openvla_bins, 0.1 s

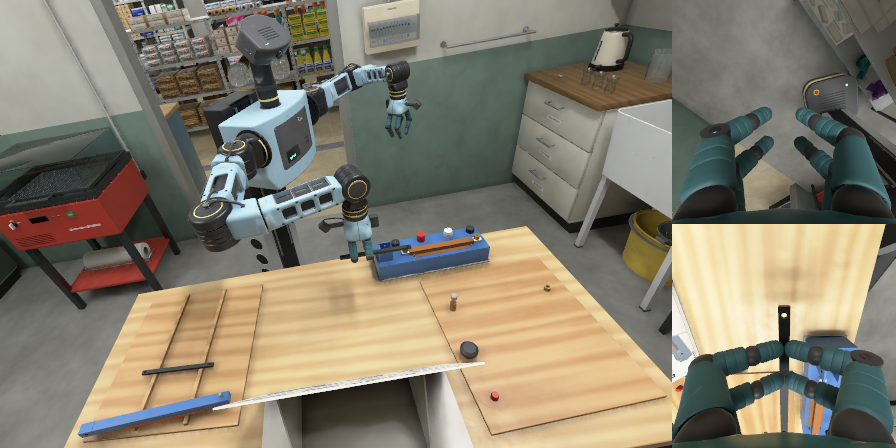R 64 84 884, 13 79 60, -9 -59 80, 0, tips 19 -8 109, 19 9 109, -19 8 109, -19 -8 109. L 244 -354 1313, 14 79 60, -62 54 -57, 24, tips 18 20 131, 19 -20 131, -19 -19 131, -19 20 131. Base. Camera 770, -14 -79 -60

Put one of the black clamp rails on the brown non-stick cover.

144 124 134 128 128 128 0 128 128 128 128 128 128 128 128 128 128 128 128 128 128 128 128 128 128 53 128 128 128 128 128 128 128 128 128 128 128 128 128 128 128
